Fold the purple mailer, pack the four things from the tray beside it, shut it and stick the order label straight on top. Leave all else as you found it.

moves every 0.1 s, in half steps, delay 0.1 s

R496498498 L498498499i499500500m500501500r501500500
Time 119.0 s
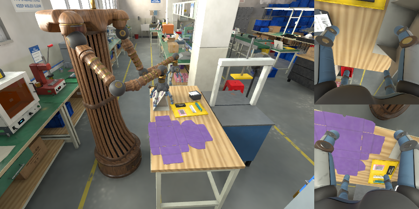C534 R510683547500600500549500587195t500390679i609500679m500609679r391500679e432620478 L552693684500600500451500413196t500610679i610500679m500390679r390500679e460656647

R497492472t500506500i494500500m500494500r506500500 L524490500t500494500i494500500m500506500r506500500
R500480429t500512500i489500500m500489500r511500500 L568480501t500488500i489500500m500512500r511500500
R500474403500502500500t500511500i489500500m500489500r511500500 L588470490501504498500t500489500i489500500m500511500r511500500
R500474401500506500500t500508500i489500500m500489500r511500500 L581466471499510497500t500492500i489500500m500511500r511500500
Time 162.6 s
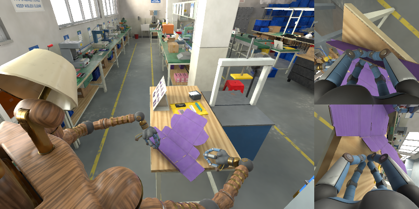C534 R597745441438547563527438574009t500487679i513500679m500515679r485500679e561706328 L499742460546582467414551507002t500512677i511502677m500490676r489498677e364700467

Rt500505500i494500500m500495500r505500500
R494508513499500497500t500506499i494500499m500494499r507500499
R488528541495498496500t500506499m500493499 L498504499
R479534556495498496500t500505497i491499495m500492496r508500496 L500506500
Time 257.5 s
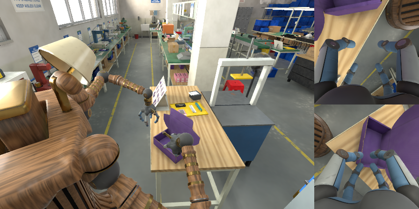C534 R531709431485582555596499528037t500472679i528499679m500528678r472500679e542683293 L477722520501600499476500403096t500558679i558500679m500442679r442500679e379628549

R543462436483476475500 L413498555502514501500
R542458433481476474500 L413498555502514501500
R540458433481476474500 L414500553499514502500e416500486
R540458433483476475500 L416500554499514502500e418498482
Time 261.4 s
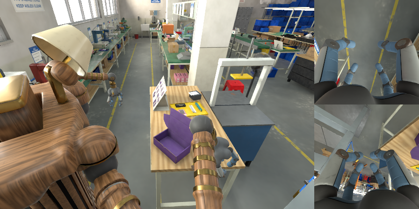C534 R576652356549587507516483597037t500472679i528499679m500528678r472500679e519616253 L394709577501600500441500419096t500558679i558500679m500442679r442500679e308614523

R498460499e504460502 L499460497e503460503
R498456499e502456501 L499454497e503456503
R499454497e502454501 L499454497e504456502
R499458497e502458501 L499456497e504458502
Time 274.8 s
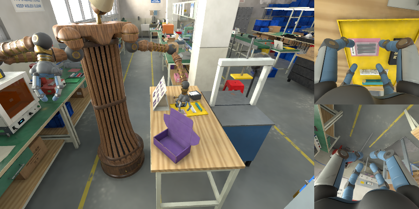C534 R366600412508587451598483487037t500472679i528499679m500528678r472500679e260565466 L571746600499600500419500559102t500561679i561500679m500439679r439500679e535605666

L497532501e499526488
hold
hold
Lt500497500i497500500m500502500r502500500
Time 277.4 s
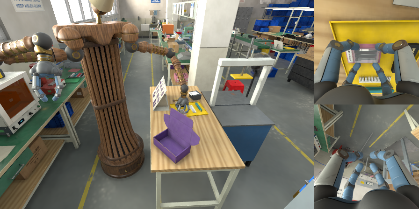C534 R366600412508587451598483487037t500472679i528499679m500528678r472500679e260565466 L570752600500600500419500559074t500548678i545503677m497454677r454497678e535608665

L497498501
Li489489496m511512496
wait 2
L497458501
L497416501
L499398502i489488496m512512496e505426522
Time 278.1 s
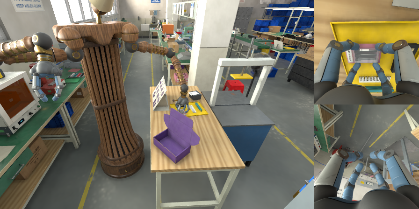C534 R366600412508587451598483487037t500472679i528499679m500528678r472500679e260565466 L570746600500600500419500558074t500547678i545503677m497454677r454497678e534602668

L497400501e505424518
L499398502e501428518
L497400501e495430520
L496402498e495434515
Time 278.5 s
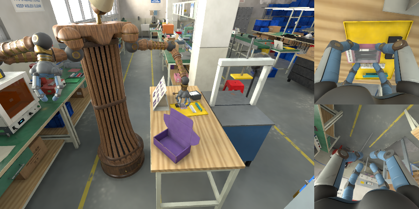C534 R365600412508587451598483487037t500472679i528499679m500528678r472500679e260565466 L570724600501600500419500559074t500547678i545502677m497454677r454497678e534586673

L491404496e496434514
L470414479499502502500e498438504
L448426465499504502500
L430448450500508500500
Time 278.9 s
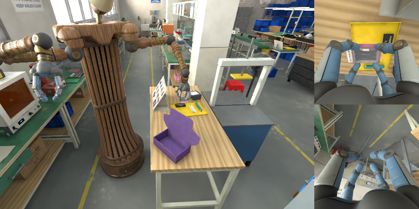C534 R366600412508587451598483487037t500472679i528499679m500528678r472500679e260564466 L566705597500600500419500559074t500547678i545503677m497453678r454497677e533572675

L418468444500510500500e513484477
L414482438500514500500e521492470
L412494437501516503500e526508463
L414498438499516502500e528512458
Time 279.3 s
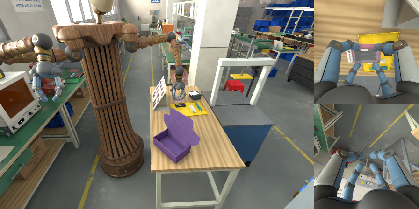C534 R365600412508587451598483487037t500472679i528499679m500528678r472500679e260564466 L548698584501600500425501566074t500547678i545503677m497453678r454497677e537570669

L411502439499518502500
L413498440500518500500
L413500440499518502500
L413498440499518502500e532528431
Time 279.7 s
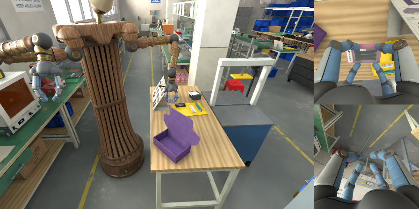C534 R365600412508587451598483487037t500472679i528499679m500528678r472500679e260564466 L529699571501600500434500575074t500547678i545503677m497453678r454497677e543576658

L411498439499518502500e532528420
L413498440500518500500e530534415
L414498438500516500500e528538410
L413500440499516502500e524538401
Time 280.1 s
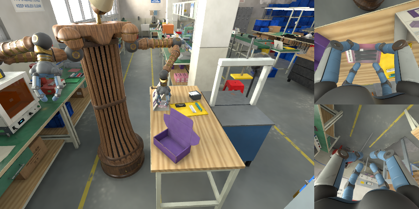C534 R365600412508587451598483487037t500472679i528499679m500528678r472500679e260564466 L510699558500600500445500584074t500547678i545503677m497453678r454497677e549583640

L413500440499518502500
L417498436499518502500
L425498428499518502500
L442500416498520499500e502528376
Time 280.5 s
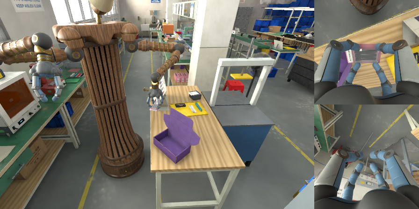C534 R365600412508587451598483487037t500472679i528499679m500528678r472500679e260565466 L492699544499600500456500590074t500547678i545503677m497453678r454497677e552592617

L459500406498520499500e497516377
L475498401499518502500e490508388
L487498399499518502500
L494498398498518499500
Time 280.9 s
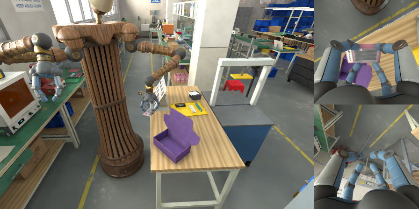C534 R365600412508587451598483487037t500472679i528499679m500528678r472500679e260564466 L484699523500600501470499595074t500547678i545503677m497453678r454497677e550594592

L500498399498518499500
L518498403497518501500e480496425
L538498408497518501500e485488442
L561498420497518501500
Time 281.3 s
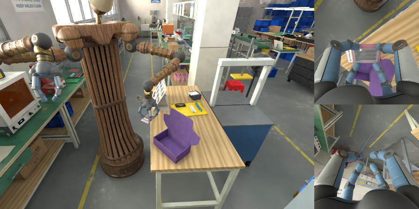C534 R365600412509587451598483487037t500472679i528499679m500528678r472500679e260565467 L484699503500600501482499598074t500547678i545503677m497453678r454497677e547594578

L577498434498518499500
L586498443498516499500
L589500446498516499500e495492482
L589504446498516499500
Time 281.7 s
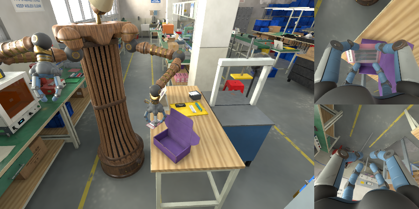C534 R365600412509587451598483487037t500472679i528499679m500528678r472500679e260565467 L502699485499600501497499600074t500547678i545503677m497453678r454497677e545592572

L587510445496516498500
L581530449498512499500e485524471
L576548454498506499500e480532467
L567564460e475546460
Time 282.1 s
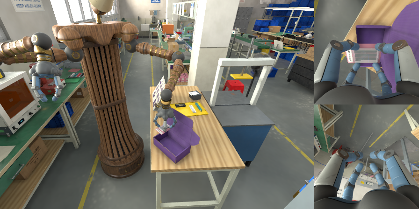C534 R365600412509587451598483487037t500472679i528499679m500528678r472500679e260565467 L520704472499600501507499600074t500547678i545503677m497453678r454497677e542596566

L560576466e470554460
L554582468
L551578471
L532548484497500497500
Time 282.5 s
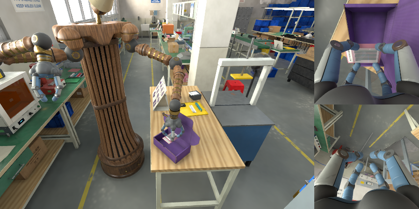C534 R365600412509587451598483487037t500472679i528499679m500528678r472500679e260565467 L533720463498600501508499600074t500547678i545503677m497453678r454497677e535608558

L510516498
hold
hold
hold
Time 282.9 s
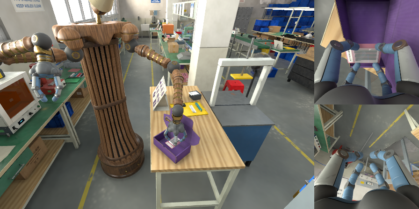C534 R365600412509587451598483487037t500472679i528499679m500528678r472500679e260565467 L536724462500600500508500600074t500547678i545503677m497453678r454497677e534609557

hold
L505532503
L510566502500498500500e471540478
L506580505
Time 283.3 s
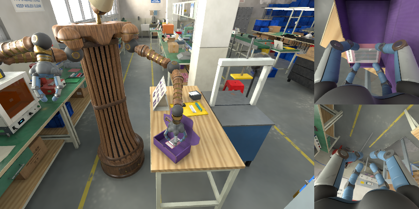C534 R365600412509587451598483487037t500472679i528499679m500528678r472500679e260565467 L536729462500600500508500600074t500547678i545503677m497453678r454497677e531613555

L505574504
L500570504
L500562504
L498548504
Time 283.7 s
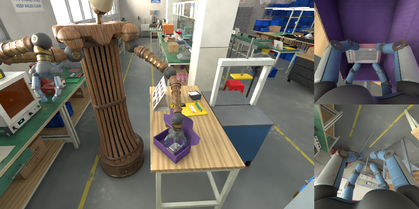C534 R365600412509587451598483487037t500472679i528499679m500528678r472500679e260565467 L537745462499600500507500600074t500547678i545503677m497453678r454497677e524624552

L498534504t499493497i492496498m504510497r509504497
L498516504t500497499i497497499m503503499r503503499
L501504503t500501500i501500500m500499500r499500500
Lt500501500r499501500e492496488
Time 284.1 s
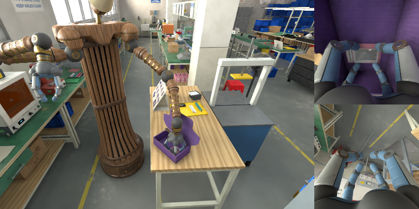C534 R365600412509587451598483487037t500472679i528499679m500528678r472500679e260565467 L537752462500600500507500600076t500548678i545504677m497453678r453495677e521627551

Lt500502500i502499500m501498500r498502500
Lt500502500i503498500m501498500r498502500
Lt500506500i508498500m502494500r494503500
Lt500509501i512497501m503490501r490504501
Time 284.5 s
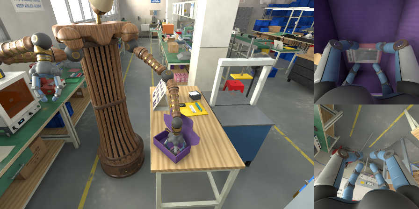C534 R365600412509587451598483487037t500472679i528499679m500528678r472500679e260565467 L537752462500600500507500600081t500551678i548503677m496450678r450496678e521626550

Li510497501r491503501
Li505498501m502495501r495502501
Lt500501500
hold
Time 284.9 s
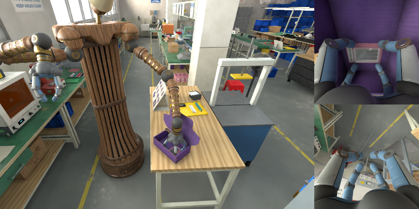C534 R365600412509587451598483487037t500472679i528499679m500528678r472500679e260565467 L537752462500600500507500600098t500559679i559500679m500441679r441500679e521626550

Lt500499500
hold
L500492504
L498472504
L501450503
L501440503
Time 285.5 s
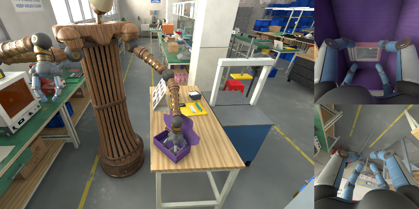C534 R365600412509587451598483487037t500472679i528499679m500528678r472500679e260565467 L537747462500600500507500600098t500558679i559500679m500441679r441500679e525623552

L499434502
L498422504e527454508
L501408503e531440510
L501402503
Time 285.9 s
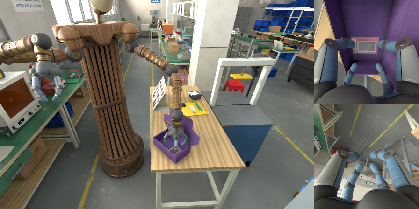C534 R365600412509587451598483487037t500472679i528499679m500528678r472500679e260565467 L537730462500600499507501600098t500558679i559500679m500441679r441500679e532612556

L501400503
L500400504e521448507
L501402503e517444506
L499402502e515446507
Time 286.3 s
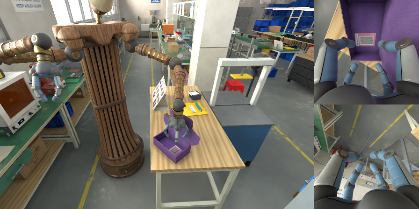C534 R365600412509587451598483487037t500472679i528499679m500528678r472500679e260565467 L537709462500600499507501600098t500558679i559500679m500441679r441500679e539599560

L499402502e512448503
L497402505e511448505
L491404509e510450507
L472414522502502501500e511454518
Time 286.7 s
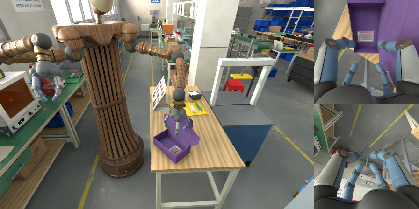C534 R365600412509587451598483487037t500472679i528499679m500528678r472500679e260565467 L536687463500600499507501600098t500558679i559500679m500441679r441500679e542587564

L451428539e513458524
L432448552500504500500e514466531
L421468562501506503500e514474533
L416484567501508503500
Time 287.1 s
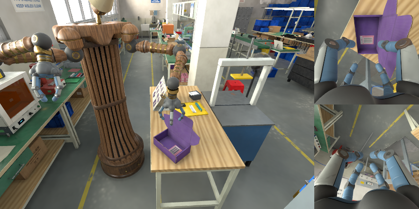C534 R365600412509587451598483487037t500472679i528499679m500528678r472500679e260565467 L523675473501600499510501600098t500558679i559500679m500441679r441500679e546577572

L419496571502510501500
L430500580502510501500e512496536
L441502590501510503500e512492545
L450502598501510503500e514490555
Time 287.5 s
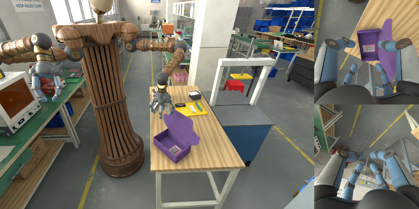C534 R365600412509587451598483487037t500472679i528499679m500528678r472500679e260564467 L507675489501600499517500599098t500558679i559500679m500441679r441500679e549575581

L459502602501510503500e514492561
L476498604501510503500
L493502607502510501500
L516500604502510501500
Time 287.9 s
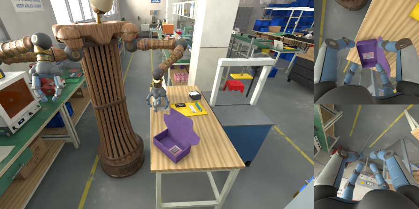C534 R365600412509587451598483487037t500472679i528499679m500528678r472500679e260564467 L502675512501600499525501597098t500558679i559500679m500441679r441500679e552572598

L537502601502510501500e504480601
L550502598501510503500
L555500596502510501500
L556498594502510501500e486478606
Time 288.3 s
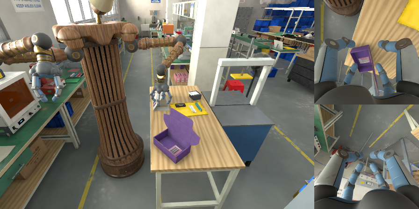C534 R365600412509587451598483487037t500472679i528499679m500528678r472500679e260565467 L512675532500600499532501595098t500558679i559500679m500441679r441500679e552568622

L557500592502510501500e481474604
L555500591502510501500e475476597
L555500591500508500500e469478596
L557498592501508498500
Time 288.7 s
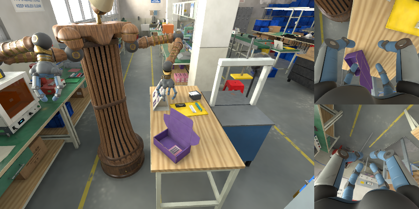C534 R365600412509587451598483487037t500472679i528499679m500528678r472500679e260565466 L525675552499600499539501592098t500558679i559500679m500441679r441500679e547563646

L554498593501510498500
L554498593501510498500
L555500591500508500500e456476572
L555500591502508501500
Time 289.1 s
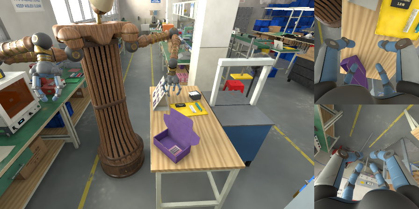C534 R365600412509587451598483487037t500472679i528499679m500528678r472500679e260565466 L537675572500600499546501589098t500558679i559500679m500441679r441500679e537558666

L555498591503510499500
L556498590501510498500
L555500591500508500500e454490556
L554504593500508500500e456488548
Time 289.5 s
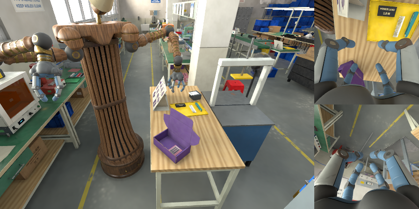C534 R365600412509587451598483487037t500472679i528499679m500528678r472500679e260565466 L550675591499600500552501585098t500558679i559500679m500441679r441500679e527555680

L553512590501510498500e461496542
L546534581501508498500e473518534
L541556569e486538526
L532578554501502498500e501554512
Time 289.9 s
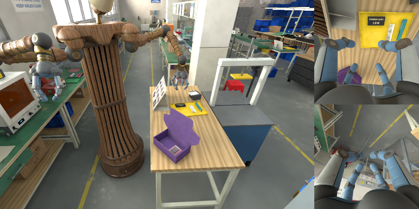C534 R365600412509587451598483487037t500472679i528499679m500528678r472500679e260565466 L561682609499600500557501582098t500558679i559500679m500441679r441500679e520558689

L525592540e510564502
L520598533e508568502
L518598533e507572499
L516596532e508568497
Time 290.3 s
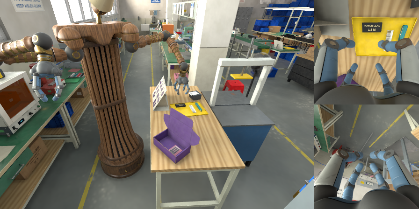C534 R366600412509587451598483487037t500472679i528499679m500528678r472500679e260565466 L566704617499600500557501582098t500558679i559500679m500441679r441500679e521573690

L518596533e508566493
L516598532e507570490
L515590529e505564489
L510554518e501544494
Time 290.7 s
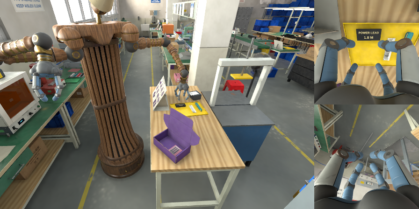C534 R366600412509587451598483487037t500472679i528499679m500528678r472500679e260565466 L571725624499600500557501582098t500558679i559500679m500441679r441500679e522588688

L501516507e502514496
hold
hold
hold
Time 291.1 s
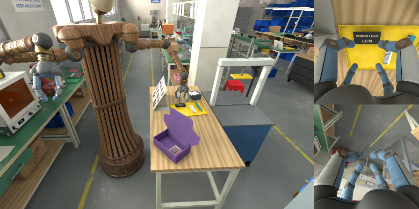C534 R366600412508587451598483487037t500472679i528499679m500528678r472500679e260565466 L571727625500600500557500582098t500558679i559500679m500441679r441500679e522589688

hold
L497536521
L494574541
L492584541
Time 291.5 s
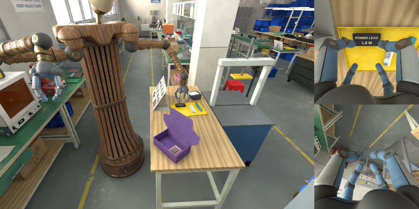C534 R365600412509587451598483487037t500472679i528499679m500528678r472500679e260565466 L571735629500600500557500582098t500558679i559500679m500441679r441500679e521595688

L495574531
L495564515
L497552503e507536481
L499528493
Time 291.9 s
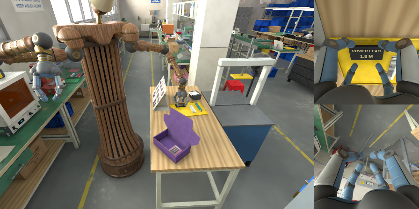C534 R366600413508587451598483487037t500472679i528499679m500528678r472500679e260565466 L570750632500600500557501582098t500558679i559500679m500441679r441500679e520605686

L501508487
L500498485
L500498487
L499502497
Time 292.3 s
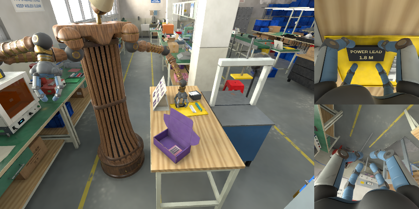C534 R366600412508587451598483487037t500472679i528499679m500528678r472500679e260565466 L571751630500600500557500582098t500558679i559500679m500441679r441500679e521607684

L497506507
L496504509
L497500505
hold
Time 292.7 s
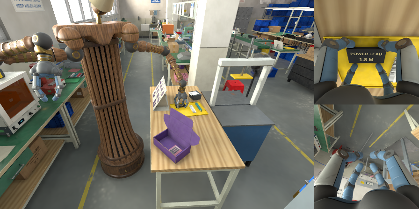C534 R366600412508587451598483487037t500472679i528499679m500528678r472500679e260565466 L570752631500600500557500582098t500558679i559500679m500441679r441500679e521607684

Lt500495500i495500500m500505500r505500500
hold
Lt500495500i495500500m500505500r505500500
Lt500495500i495500500m500505500r505500500
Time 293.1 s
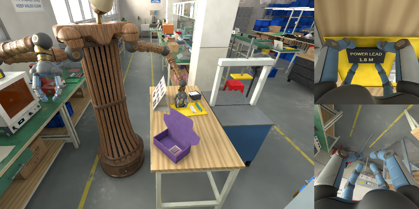C534 R366600412508587451598483487037t500472679i528499679m500528678r472500679e260565466 L571752631500600500557500582088t500553679i554500679m500446679r446500679e521607684

Lt500495500i495500500m500505500r505500500
Lt500495500i496500500m500505500r505500500
Lt500500499i499500500m500501500r499500500
Lt500495498i494500498m500507498r507501498
Lt500490497i487499496m501513496r514501496
Lt500487496i482499494m501518494r520501494
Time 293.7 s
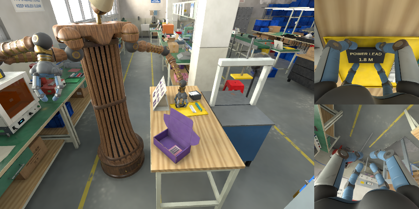C534 R366600412508587451598483487037t500472679i528499679m500528678r472500679e260565466 L571752631500600500557500582080t500550678i550501679m499450679r449499679e521607684

hold
Li485498496r517503495
Li486497496m503514496r516505495
Li486496496
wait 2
Li486495496r516506495e510490493
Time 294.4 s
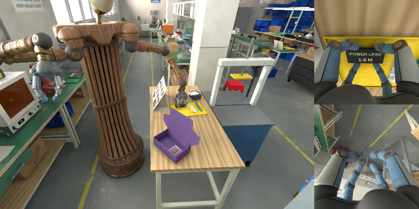C534 R366600412508587451598483487037t500472679i528499679m500528678r472500679e260565466 L571752631500600500557500582074t500547678i547502677m498453678r452498678e521607684

Le526474481
Le537464473
L498498499m505514496r516507495e539462467
Le534468469
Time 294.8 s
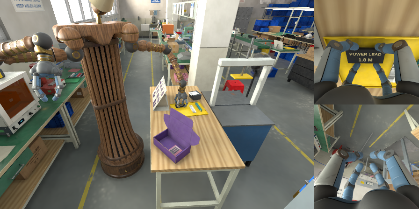C534 R366600412508587451598483487037t500472679i528499679m500528678r472500679e260565466 L571752631500600500557500582074t500547678i547502677m498453678r452498678e525602681

hold
Li487494496r516508495
hold
hold
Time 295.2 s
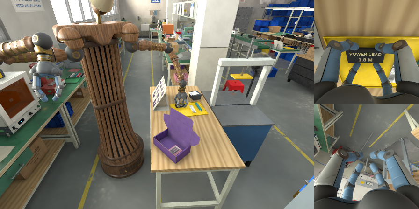C534 R366600412508587451598483487037t500472679i528499679m500528678r472500679e260565466 L571752631500600500557500582074t500547678i547502678m498453678r452499678e529598678

hold
L497456501
L497414501i487493496m506514496r516509495
L499396502e499418517
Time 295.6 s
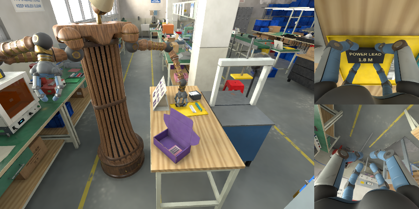C534 R366600412508587451598483487037t500472679i528499679m500528678r472500679e260565466 L571743631501600500557500582074t500547678i547501678m498453678r452499678e528591680

L497398501e495418515
Re501500498 L497396501e491418514
L497400501m507514495r516510494e487418514
L498400499e487424509
